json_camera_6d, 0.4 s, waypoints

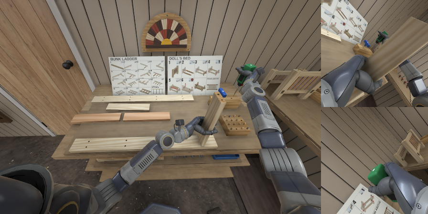R 482 -233 696, -28 -65 71, 95 -30 10, 0, tips 14 27 127, 21 48 116, 5 37 108, -12 42 113, -27 52 105. L 246 99 534, 96 26 -10, -26 69 -68, 21, tips 24 -28 121, 20 -70 122, 5 -57 120, -12 -72 122, -27 -84 109. Base. Head 10 44. Camera 1419, 0 -72 -69
{"right": {"position": [0.482, -0.233, 0.696], "rotation": [-0.150, -0.699, -0.699, 0.947, -0.304, 0.101], "gripper": 0.000, "thumb": [0.014, 0.027, 0.127], "index": [0.021, 0.048, 0.116], "middle": [0.005, 0.037, 0.108], "ring": [-0.012, 0.042, 0.113], "little": [-0.027, 0.052, 0.105]}, "left": {"position": [0.246, 0.099, 0.534], "rotation": [0.104, -0.676, -0.730, -0.256, 0.691, -0.676], "gripper": 0.021, "thumb": [0.024, -0.028, 0.121], "index": [0.020, -0.070, 0.122], "middle": [0.005, -0.057, 0.120], "ring": [-0.012, -0.072, 0.122], "little": [-0.027, -0.084, 0.109]}, "base": [0.000, 0.000, 0.000], "head": [0.181, 0.763]}

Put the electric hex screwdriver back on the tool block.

{"right": {"position": [0.479, -0.230, 0.707], "rotation": [-0.167, -0.703, -0.691, 0.945, -0.315, 0.092], "gripper": 0.000, "thumb": [0.013, 0.047, 0.123], "index": [0.020, 0.037, 0.110], "middle": [0.005, 0.035, 0.106], "ring": [-0.010, 0.038, 0.111], "little": [-0.021, 0.044, 0.101]}, "left": {"position": [0.246, 0.099, 0.533], "rotation": [0.106, -0.675, -0.730, -0.259, 0.690, -0.676], "gripper": 0.006, "thumb": [0.026, -0.072, 0.098], "index": [0.020, -0.049, 0.117], "middle": [0.005, -0.054, 0.119], "ring": [-0.012, -0.072, 0.121], "little": [-0.025, -0.077, 0.110]}, "base": [0.000, 0.000, 0.000], "head": [0.181, 0.763]}
